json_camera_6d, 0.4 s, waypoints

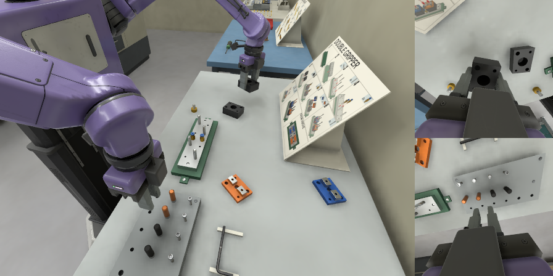R -116 119 386, 0 73 68, -27 65 -71, 19. L 173 -228 808, 1 74 68, -81 40 -43, 52. Base. Camera 471, 0 -73 -68
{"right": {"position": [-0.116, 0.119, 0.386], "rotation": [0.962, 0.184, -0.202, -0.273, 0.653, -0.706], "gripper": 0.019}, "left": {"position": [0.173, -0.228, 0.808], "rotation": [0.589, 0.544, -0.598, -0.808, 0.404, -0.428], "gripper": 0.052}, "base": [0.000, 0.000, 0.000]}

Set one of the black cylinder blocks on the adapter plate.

{"right": {"position": [-0.117, 0.119, 0.385], "rotation": [0.962, 0.183, -0.203, -0.274, 0.653, -0.706], "gripper": 0.019}, "left": {"position": [0.079, -0.146, 0.688], "rotation": [0.251, 0.655, -0.712, -0.968, 0.171, -0.184], "gripper": 0.042}, "base": [0.000, 0.000, 0.000]}
